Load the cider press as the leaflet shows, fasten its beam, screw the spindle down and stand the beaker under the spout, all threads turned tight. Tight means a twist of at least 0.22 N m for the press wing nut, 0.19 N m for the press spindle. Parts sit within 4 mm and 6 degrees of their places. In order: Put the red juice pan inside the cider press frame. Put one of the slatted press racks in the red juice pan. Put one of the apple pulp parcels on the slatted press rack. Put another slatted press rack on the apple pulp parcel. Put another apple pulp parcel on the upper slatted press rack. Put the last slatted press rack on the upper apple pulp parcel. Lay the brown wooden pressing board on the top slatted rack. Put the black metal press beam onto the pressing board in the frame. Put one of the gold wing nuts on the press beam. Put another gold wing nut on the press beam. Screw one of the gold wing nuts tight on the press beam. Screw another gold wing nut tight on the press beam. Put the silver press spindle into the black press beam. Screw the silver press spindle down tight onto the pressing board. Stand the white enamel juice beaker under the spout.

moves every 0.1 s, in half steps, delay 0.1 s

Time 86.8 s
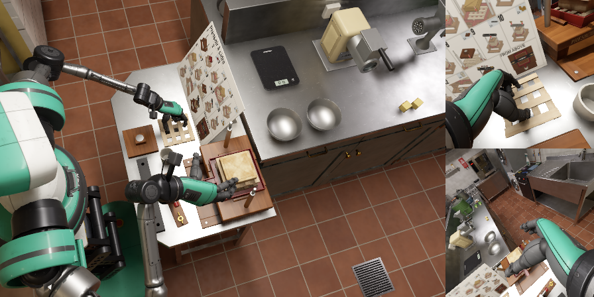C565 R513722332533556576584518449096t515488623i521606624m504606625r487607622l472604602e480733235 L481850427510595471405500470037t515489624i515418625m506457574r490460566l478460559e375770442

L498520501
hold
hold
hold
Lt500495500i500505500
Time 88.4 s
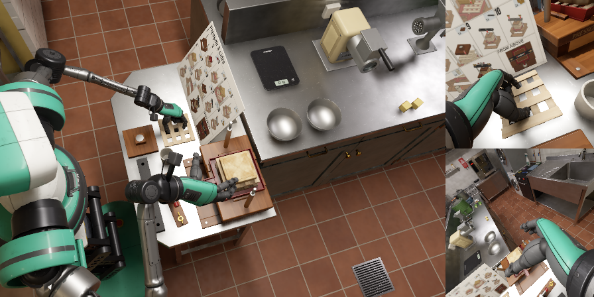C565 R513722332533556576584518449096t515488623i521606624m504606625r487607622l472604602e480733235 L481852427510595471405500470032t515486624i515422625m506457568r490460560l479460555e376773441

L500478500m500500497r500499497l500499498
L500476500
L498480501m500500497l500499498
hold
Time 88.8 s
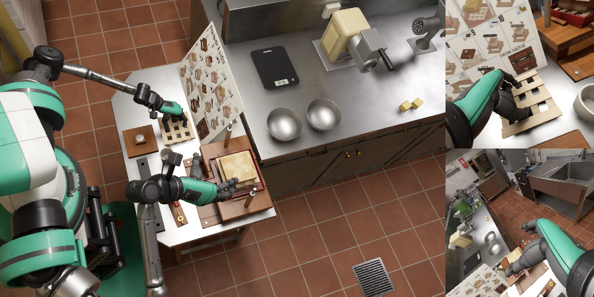C565 R513722332533556576584518449096t515488623i521606624m504606625r487607622l472604602e480733235 L481848427510595471405500470032t515486624i515422625m506456565r490459558l478459553e375770442

Lm500499498r499499499l500499499
hold
hold
L502482496m500499499r500498499
L505464490
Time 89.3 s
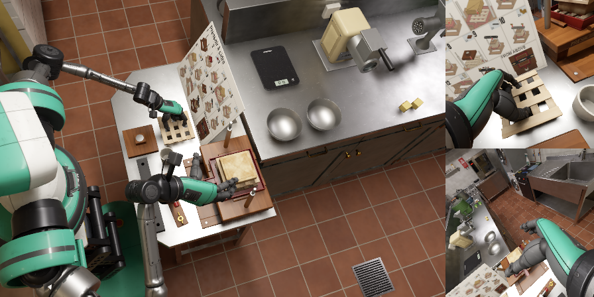C565 R513722332533556576584518449096t515488623i521606624m504606625r487607622l472604602e480733235 L481847427510595471405500470032t515486624i515422625m506456563r490458557l478458551e375770443

L510440482
L513426472
L522412464
L527410456
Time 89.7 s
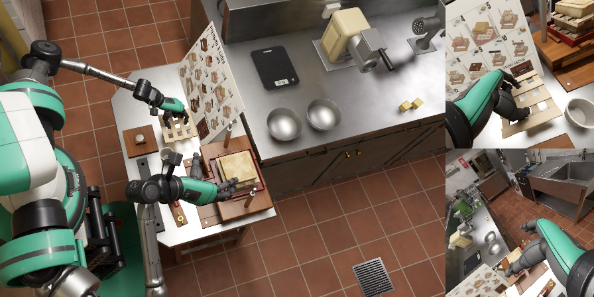C565 R513722332533556576584518449096t515488623i521606624m504606625r487607622l472604602e480733235 L483835423510595471405501469033t515486624i515422625m506455562r490457556l478458551e375766444

L529408450
L533410448
L536410445
L538412444
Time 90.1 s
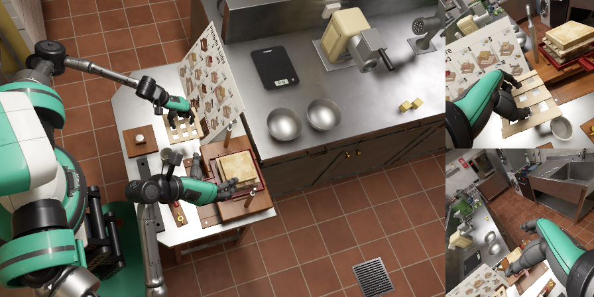C565 R513722332533556576584518449096t515488623i521606624m504606625r487607622l472604602e480733235 L490817413510595471405500469033t515486624i515422625m506455562r490457556l478458551e379766445

L539414443
L542418444
L547420443
L548422442
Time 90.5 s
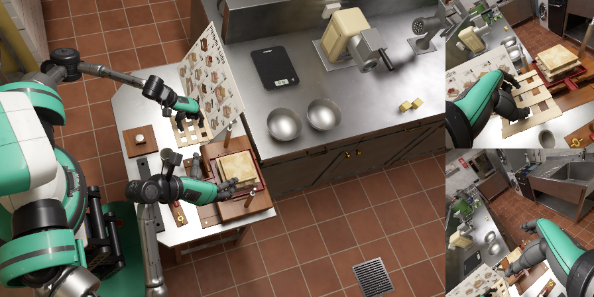C565 R513722332534556576584518449096t515488623i521606624m504606625r487607622l472604602e480733235 L497801403510595471405500470033t515486624i515422625m506455562r490457556l478458551e391771442

L554424441e596502471
L559430440e600494466
L566440440e600490459
L572454439
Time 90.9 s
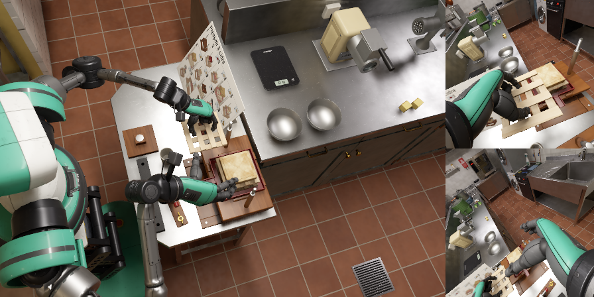C565 R513722332534556576584518449096t515488623i521606624m504606625r487607622l472604602e480733235 L510785390509595471405500470033t515486624i515422625m506455562r490457556l478458551e410772436

L579476442
L581498445
L578528451
L574552459
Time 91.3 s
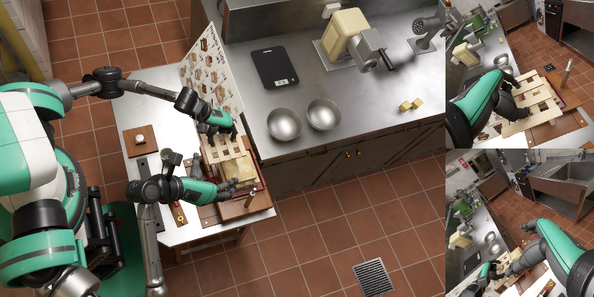C565 R513722332534556576584518449096t515488623i521606624m504606625r487607622l472604602e480733235 L526781378509595471405500470033t515486624i515422625m506455562r490457556l478458551e428770426

L565572467
L554580477
L538580485
L525574491
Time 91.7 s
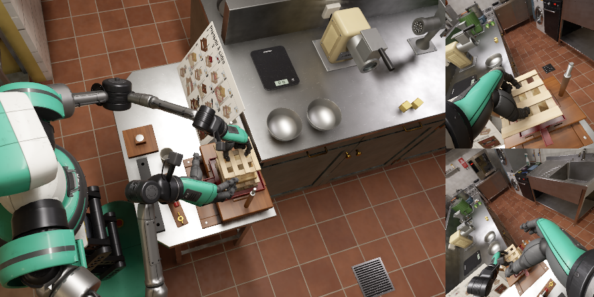C565 R513722332534556576584518449096t515488623i521606624m504606625r487607622l472604602e480733235 L538795372509595471405500470033t515486624i515422625m506455562r490457556l478458551e436772416

L514560496
L506544498
L503524501
L501512502
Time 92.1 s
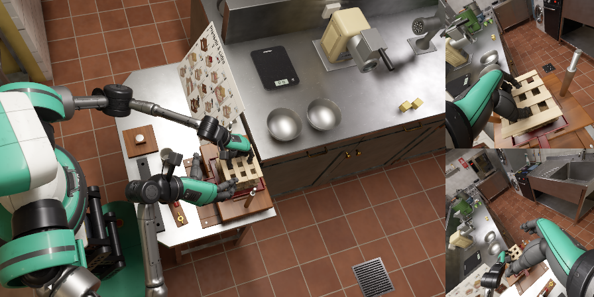C565 R513722332533556576584518449096t515488623i521606624m504606625r487607622l472604602e480733235 L541806370509595471405500470033t515486624i515422625m506455562r490457556l478458551e436775412

hold
L498502501
hold
hold
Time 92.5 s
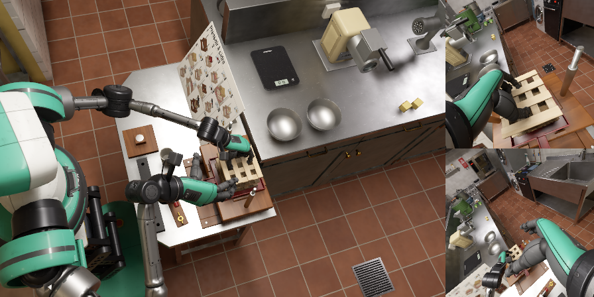C565 R513722332533556576584518449096t515488623i521606624m504606625r487607622l472604602e480733235 L541807371510595471405501470033t515486624i515422625m506455562r490457556l478458551e436776411

hold
L498502501
L498506501
L498510501
L498510501
L498510501
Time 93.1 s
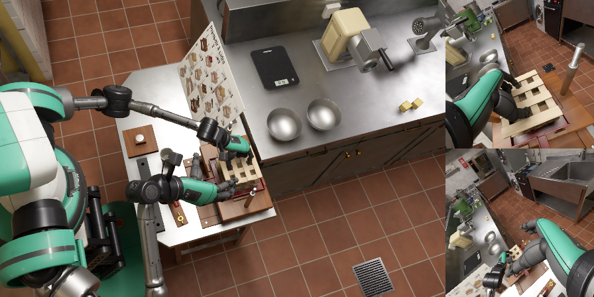C565 R513722332533556576584518449096t515488623i521606624m504606625r487607622l472604602e480733235 L541808371510595471405501470033t515486624i515422625m506455562r490457556l478458551e435776412

L498508501499500503500t501484498i502516498
Lt500495500i500505500
L500500500500500500500t500501500i500499500
Lt500501500i500499500e501496504
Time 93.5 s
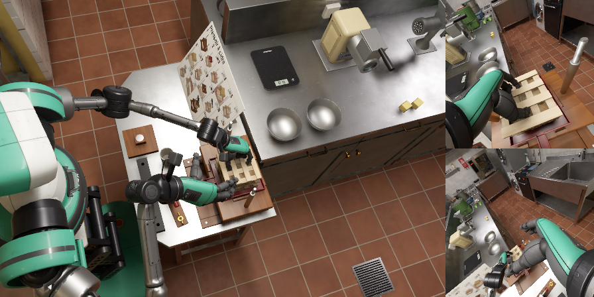C565 R513722332533556576584518449096t515488623i521606624m504606625r487607622l472604602e480733235 L541810371508595471405499470033t515486624i515421625m506455562r490457556l478458551e435777411

Lt500502500i500498500
hold
hold
hold
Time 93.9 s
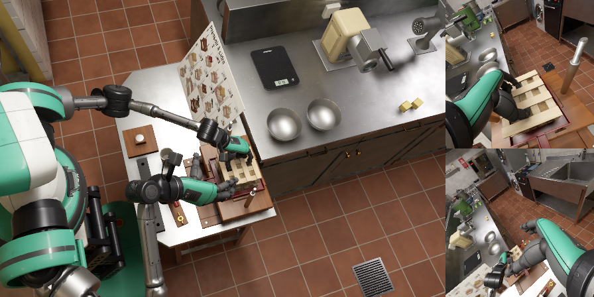C565 R513722332533556576584518449096t515488623i521606624m504606625r487607622l472604602e480733235 L541810371509595471405500470037t515489624i515418626m506455562r490457556l478458551e435776412

L499490498
L499480498
L500472500
L500472500m500501504r500501502l500501501
L500476500m500501506r500500504l500500503
